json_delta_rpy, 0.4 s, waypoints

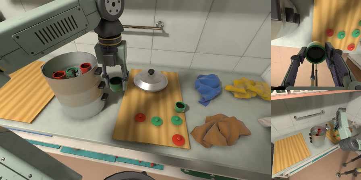R 600 17 256, 0 -1 -100, -18 -98 1, 49. Base. Camera 238 -10 560, 72 -9 -69, -12 -99 0

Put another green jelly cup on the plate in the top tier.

{"arm": {"position": {"x": 52.1, "y": 88.5, "z": 56.1}, "rotation": {"roll": 0.6, "pitch": 0.0, "yaw": 20.5}, "grip": 0.36}}
